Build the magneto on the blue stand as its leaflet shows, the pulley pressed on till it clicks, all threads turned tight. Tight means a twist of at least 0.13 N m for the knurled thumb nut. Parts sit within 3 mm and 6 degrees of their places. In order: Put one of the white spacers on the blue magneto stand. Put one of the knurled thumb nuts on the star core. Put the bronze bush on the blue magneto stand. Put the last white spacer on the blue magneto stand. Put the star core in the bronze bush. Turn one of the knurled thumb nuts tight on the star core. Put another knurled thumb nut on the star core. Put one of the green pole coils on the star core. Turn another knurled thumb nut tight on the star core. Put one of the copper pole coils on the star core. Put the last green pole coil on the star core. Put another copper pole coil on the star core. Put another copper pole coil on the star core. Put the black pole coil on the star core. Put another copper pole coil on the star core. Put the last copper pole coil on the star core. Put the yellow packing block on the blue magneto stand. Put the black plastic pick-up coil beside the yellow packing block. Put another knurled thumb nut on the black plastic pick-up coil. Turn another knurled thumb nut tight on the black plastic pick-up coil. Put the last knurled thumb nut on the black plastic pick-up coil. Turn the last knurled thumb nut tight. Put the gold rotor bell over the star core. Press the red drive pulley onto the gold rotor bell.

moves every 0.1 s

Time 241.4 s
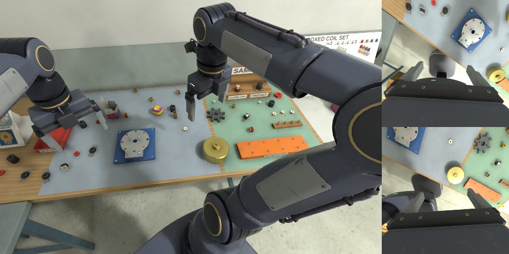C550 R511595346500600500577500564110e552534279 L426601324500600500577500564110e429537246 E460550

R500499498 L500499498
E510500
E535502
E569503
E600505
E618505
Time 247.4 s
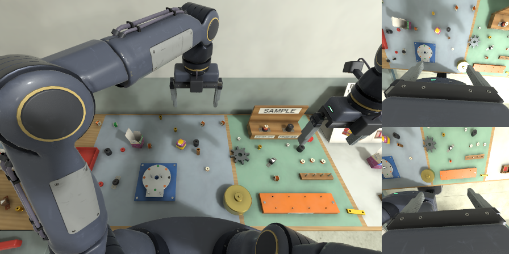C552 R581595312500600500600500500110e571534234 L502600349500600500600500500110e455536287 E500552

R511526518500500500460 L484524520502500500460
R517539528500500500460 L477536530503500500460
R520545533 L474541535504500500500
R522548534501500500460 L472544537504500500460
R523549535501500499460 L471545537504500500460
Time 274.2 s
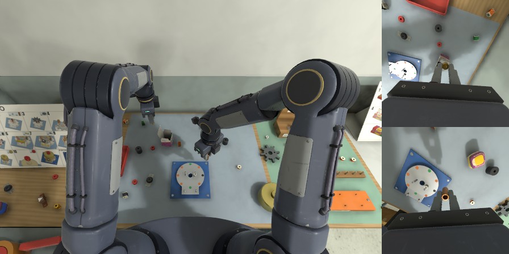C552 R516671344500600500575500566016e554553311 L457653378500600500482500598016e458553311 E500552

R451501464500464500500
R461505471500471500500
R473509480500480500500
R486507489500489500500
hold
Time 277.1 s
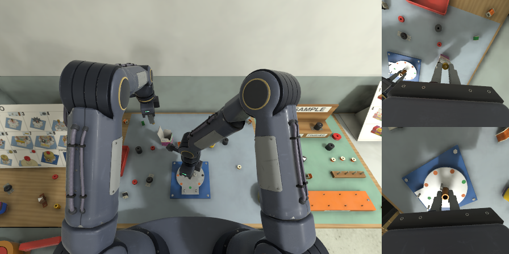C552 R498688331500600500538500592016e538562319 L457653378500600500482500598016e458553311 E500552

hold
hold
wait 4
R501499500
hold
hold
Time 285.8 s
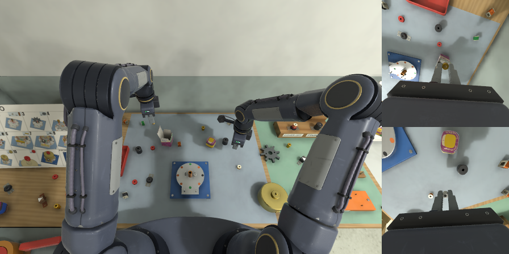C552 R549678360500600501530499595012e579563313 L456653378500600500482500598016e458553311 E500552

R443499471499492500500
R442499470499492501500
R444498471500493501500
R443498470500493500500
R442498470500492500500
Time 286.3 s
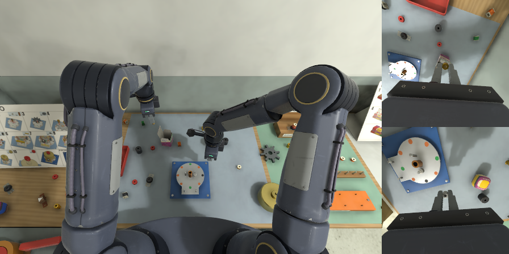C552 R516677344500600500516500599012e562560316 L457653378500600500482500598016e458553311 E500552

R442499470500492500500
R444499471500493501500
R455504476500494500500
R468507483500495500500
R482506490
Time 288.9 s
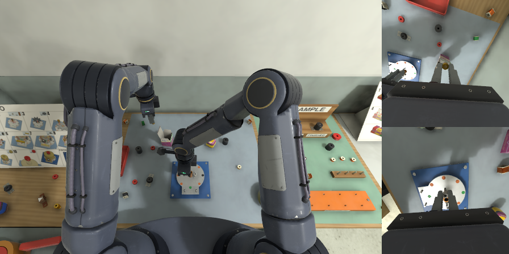C552 R493683332499600500504500600012e540563320 L457653378500600500482500598016e458553311 E500552

R500500499
hold
R500501499
R500506499
R500513499
R500516499
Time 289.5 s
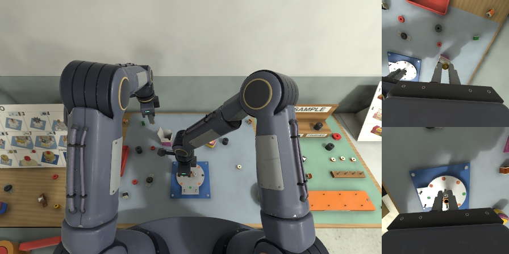C552 R493686332499600500504500600012e539565321 L457653378500600500482500598016e458553311 E500552

R500515499
R501510499
R500506499
hold
hold
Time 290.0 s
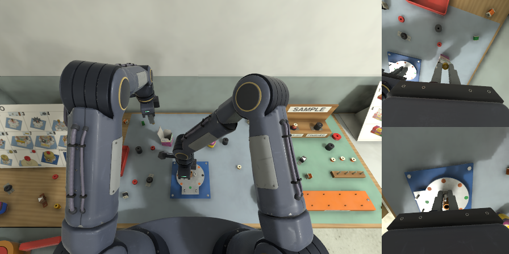C552 R493691332500600500504500600012e536568322 L457653378500600500482500598016e458553311 E500552

hold
hold
R501500500500500500510
R501500500500500500506
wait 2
R500497499
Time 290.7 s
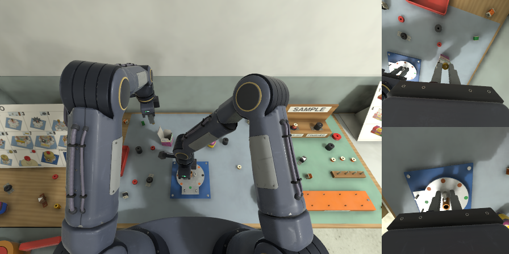C552 R493691332500600500504500600018e536568322 L457653378500600500482500598016e458553311 E500552

R500486499
R502473499500501500540
R511465502500504500540
R524465506500509500540
R541477511500516500540e539484488
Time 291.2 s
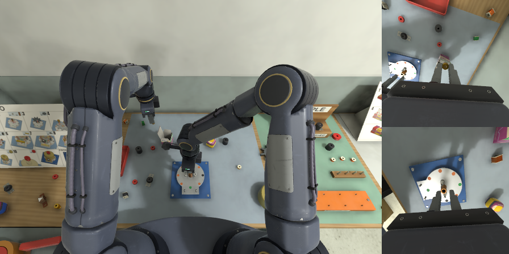C552 R499677334499600500513500599028e545559317 L457653378500600500482500598016e458553311 E500552

R555491514500521500540
R562499516500523500540
R562499517500524500540
R563499517500525500540
R563500516500524499532
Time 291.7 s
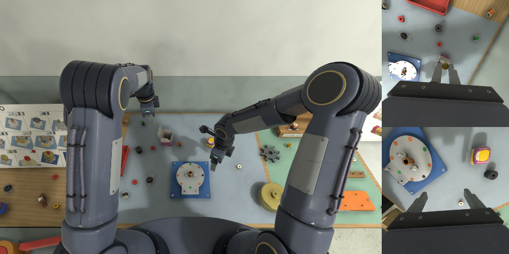C552 R531676343499600500553500585100e565555311 L456653378500600500482500598016e458553311 E500552

R561500516500523499500
R561499517500524500500
R562499518500525500500
R562499517500524500500
R563499516500524499500
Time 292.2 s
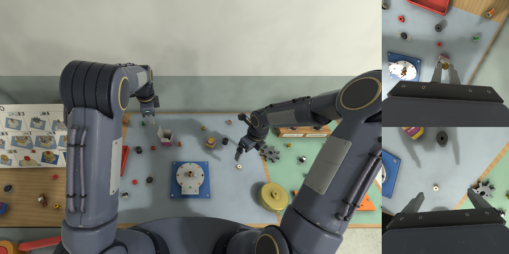C552 R563676352499600500584501554110e580556306 L456653378500600500482500598016e458553311 E500552

R561499516500524499500
R560499517500523500500
R558500516500523500500
R544504512500517500500
R529507507500512499500e512513504
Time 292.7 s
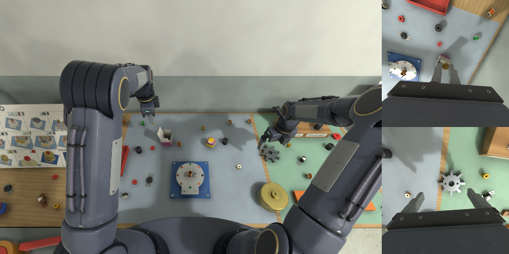C552 R591677360499600499598501520110e590561305 L456653378500600500482500598016e457553311 E500552

R516506504501506499500
R508503502501503499500
R503501501500502500500
R502501500
hold
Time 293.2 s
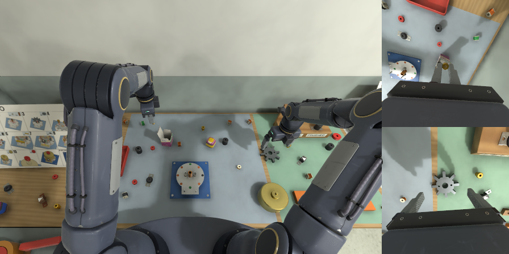C552 R595679361499600500599501515110e593564306 L456653378500600500482500598016e458553311 E500552

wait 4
R498498499
hold
hold
R499499499
hold
R499502499
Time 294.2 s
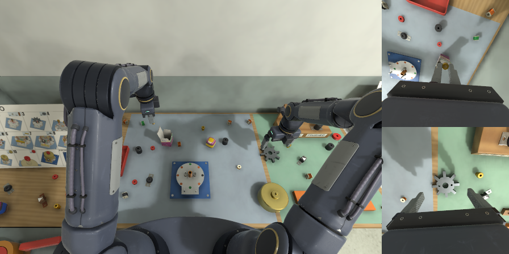C552 R594679361499600500599501515110e592564306 L456653378500600500482500598016e458553311 E500552

R499515499
R499528499
R499532499501500499500
R500527499
R499521499
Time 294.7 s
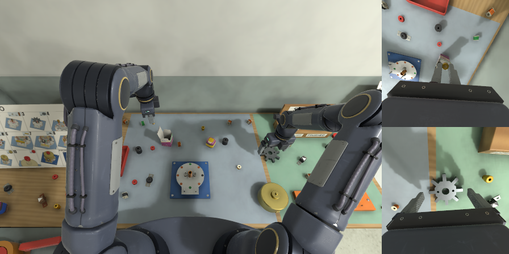C552 R594691361500600500599500515110e593571311 L456653378500600500482500598016e458553311 E500552

R499517499
R499509499
R500503499
hold
R500499499500500500474
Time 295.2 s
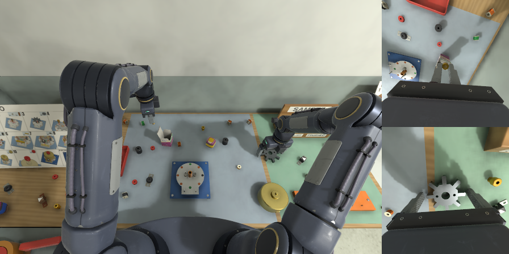C552 R594696361500600500599500515110e593575313 L456653378500600500482500598016e458553311 E500552

hold
hold
hold
hold
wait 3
R499485499
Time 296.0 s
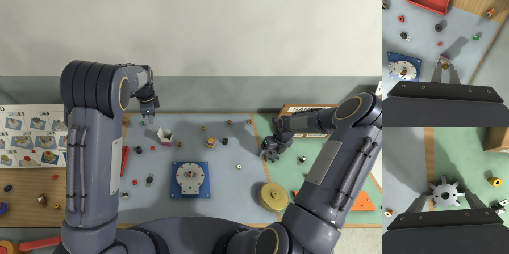C552 R594696361500600500599500515094e593575313 L456653378500600500482500598016e458553311 E500552

R498470499
R494457499
R487454495
R468467490500501500500
R450485484500502500500
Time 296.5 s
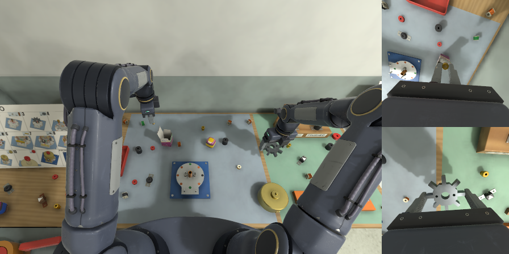C552 R591680360500600501599500514094e589562306 L456653378500600500482500598016e458553311 E500552

R439495481500503500500
R438496481500503500500
R440497481500502500500
R441497481500502500500
R439497481500503501500
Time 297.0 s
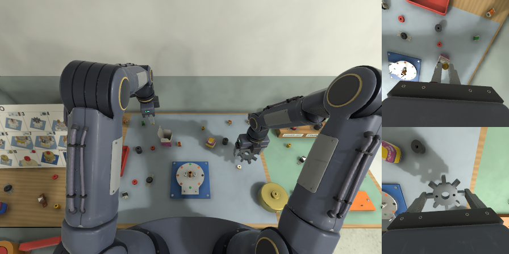C552 R557678349500600501600499509094e572554308 L456653378500600500482500598016e458553311 E500552

R440497481499503501500
R439498480499502500500
R439498481500502500500e460497504
R439497481501503500500e460498502
R439497480500503501500e459499500
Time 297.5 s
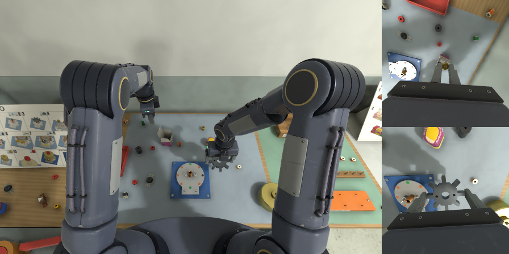C552 R526678340500600500600500504094e552551310 L457653378500600500482500598016e458553311 E500552

R441497481500502501500e458500498
R442498482500502500500e459503497
R451502484500502500500
R465506488
R482504494500501501500
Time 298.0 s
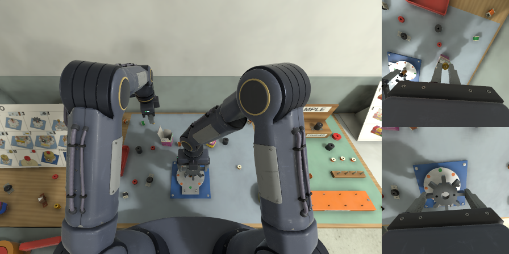C552 R500679332500600500600500501094e532552309 L457653378500600500482500598016e458553311 E500552

R494501497
hold
hold
hold
hold
R501498500
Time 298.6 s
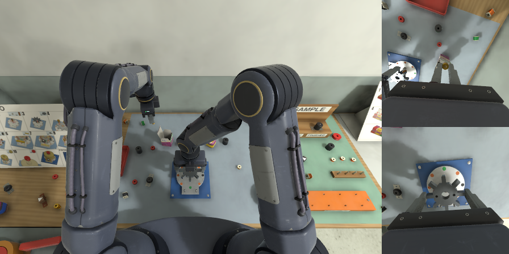C552 R498679331500600500600500500094e531553309 L457653378500600500482500598016e458553311 E500552

hold
hold
R501498499
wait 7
R500504499
R500509499
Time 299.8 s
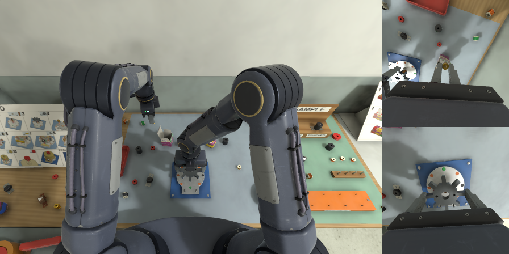C552 R498680331500600500600500500094e530553309 L457653378500600500482500598016e458553311 E500552

R500510499
R500507499
hold
hold
hold
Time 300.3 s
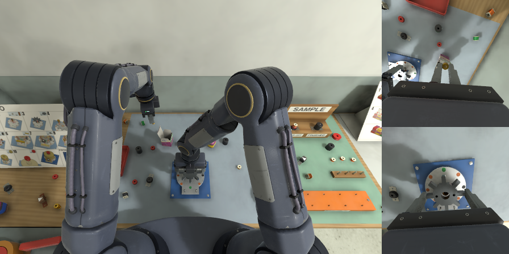C552 R498684331500600500600500500094e528556311 L457653378500600500482500598016e458553311 E500552

R501505500
R501511500
R501511499
R500506499
hold
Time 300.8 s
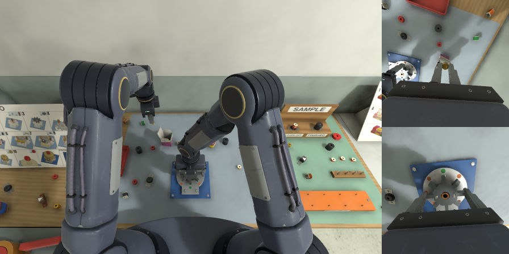C552 R498688332500600500600500500094e526558313 L457653378500600500482500598016e458553311 E500552

hold
hold
R500500499
R500500499500500500515
hold
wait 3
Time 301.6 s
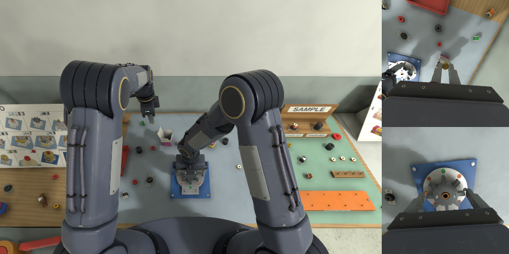C552 R498688332500600500600500500103e526558313 L457653378500600500482500598016e458553311 E500552

hold
R501497499
R501486499
R501474502500500500460
R504472515500500500460
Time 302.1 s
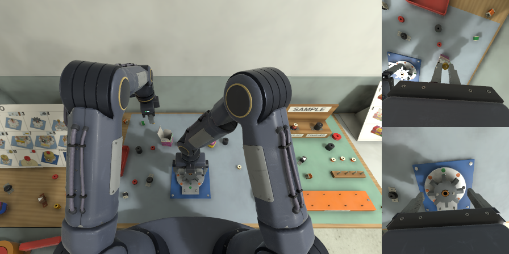C552 R498683332500600500600500500109e529555310 L457653378500600500482500598016e458553311 E500552

R509477532500500500460
R513487548
R515495558
R516500562501500500460
R516500562501500500460 L502500497
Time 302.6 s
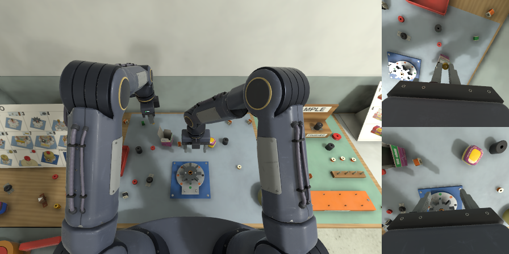C552 R504677357500600500600500500065e540560317 L457653378500600500482500598016e458553311 E500552

R516500562501500500465 L509504487500499502500
R516500562 L518508476499498503500
R516500560 L527512465499497504500
R515500558 L532515458499497505500
R512500546 L534516456499497506500
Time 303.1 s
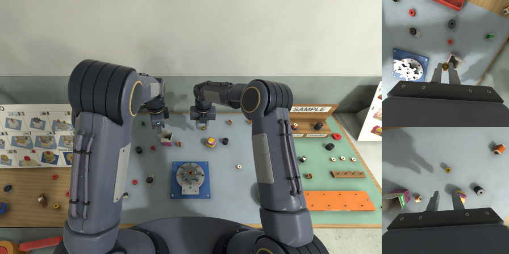C552 R513677389500600500600500500030e543577328 L467658365495600499479500598016e467549305 E500552

R509500534 L535516455498497506500
R505499518 L534517455498496506500
R501499506 L534517455498496506500
L533516456498497505500
L533516458499497505500
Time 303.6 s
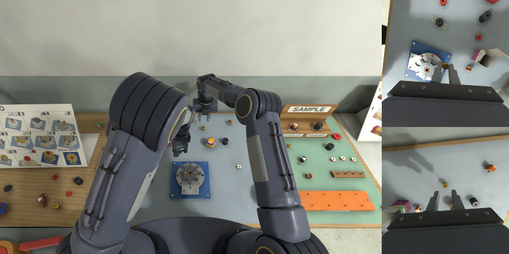C552 R515677398500600500600500500030e542585332 L484667342484599495473500596016e485550294 E500552

L526518466499497504500
L518517476499498503500
L509511487
hold
hold
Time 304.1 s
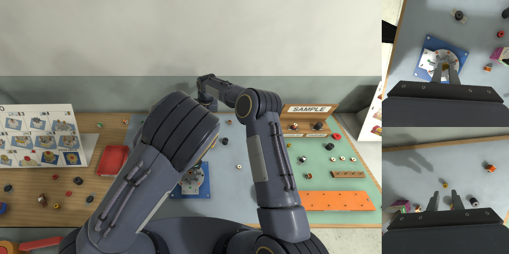C552 R515677398500600500600500500030e542585332 L493674331480598494470500595016e495553290 E500552

hold
hold
hold
L498499499
hold
hold
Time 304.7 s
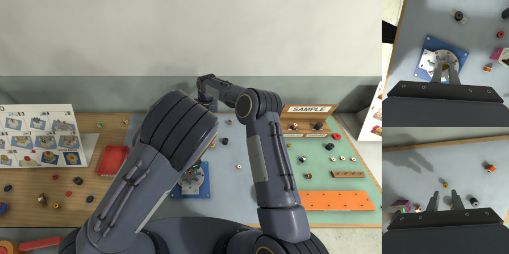C552 R515677398500600500600500500030e542585332 L492674331480598493470500595016e495553290 E500552

hold
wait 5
L501505499
L501510499
L501511499
L500508499
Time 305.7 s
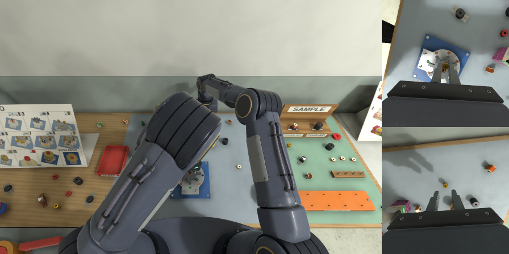C552 R515677398500600500600500500030e542585332 L493677331480598493470500595016e496555291 E500552

L500506499
L500505499
hold
hold
L499502499501514499500
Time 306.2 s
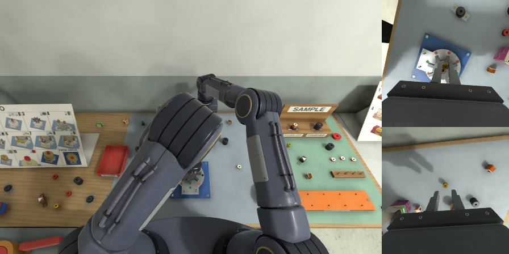C552 R515677398500600501600500500030e542585332 L493679331480598494472500596016e497556292 E500552

L499502499500528499500
L499501499500538500500
L499501499500543500500
L499501499500547500500
L499501499500548500500
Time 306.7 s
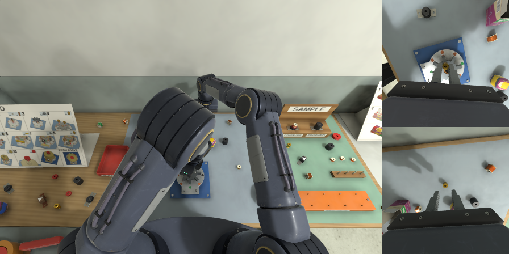C552 R515677398500600500600500500030e542585332 L493679332481598508535499594016e493553291 E500552

L499501500500548500500
L500501500499544500511
L500501500499528500500
L500501500500512500500
hold
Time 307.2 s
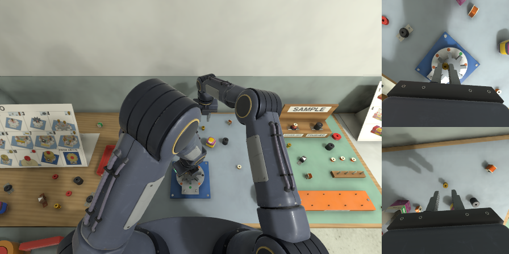C552 R515677398500600500600500500030e542585332 L493679331488598517581500558020e488550292 E500552

hold
hold
L499499499500498500500
L499500498498486497500
L499500499496472493500
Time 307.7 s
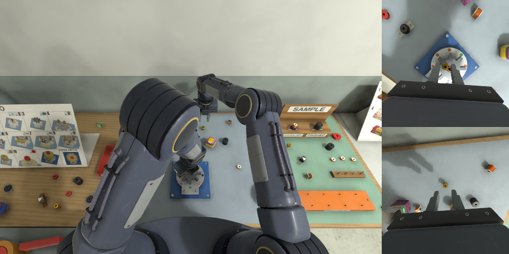C552 R515677398500600501600500500030e542585332 L493680331489598514573499568027e488550293 E500552

L499500499495465491500e481500518
L499500499495464492500
L500500499495464492500
L501500499495467492482
L500499500497479494500
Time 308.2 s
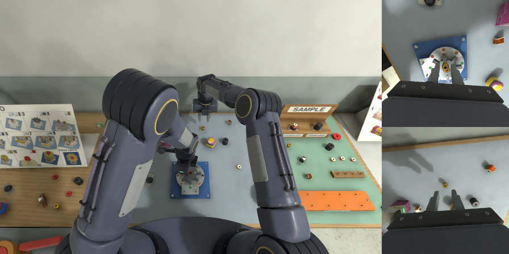C552 R515677398500600501600500500030e542585332 L493680331499600501519499598027e480551300 E500552

hold
hold
R500499499
hold
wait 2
L500500499500523500500
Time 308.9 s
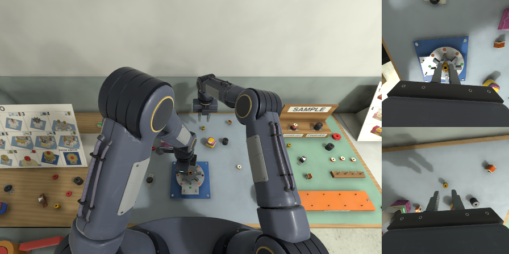C552 R515677398500600500600500500030e542585332 L493680331500600500517500599016e478550301 E500552

L500500499500547500500
L500500499500558500500
L500500499500558500500
L500500499500559500500
L500500499500558500500
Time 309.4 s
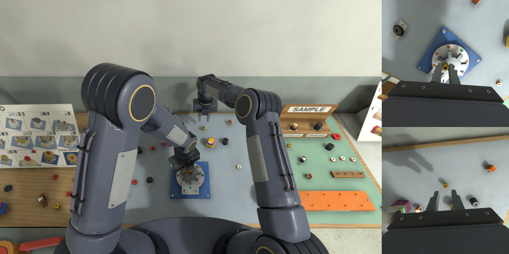C552 R515677398500600500600500500030e542585332 L493680331500600500590500544016e469551306 E500552

L500500499500559500500e476506514
L500500499500558500500
L500500499500558500500
L500500499500559500500
L500500499500558500500
